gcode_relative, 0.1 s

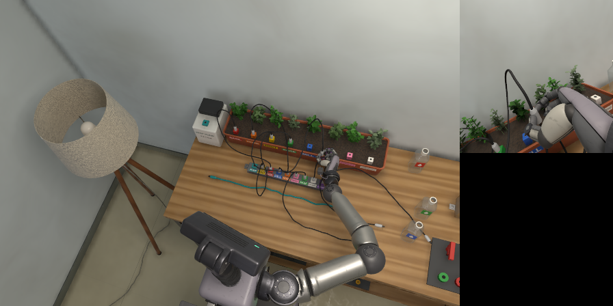R 639 -149 1028, 55 77 -32, 81 -59 -2, 2, tips 14 29 90, 16 48 92, 5 38 52, -8 36 46. Base. Camera -73 -231 2460, 38 27 -89, 33 -93 -15

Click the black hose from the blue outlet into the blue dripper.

G91 G1 X7.0 Y3.8 Z-12.8 A0.0 B0.0 C0.0 S0.0
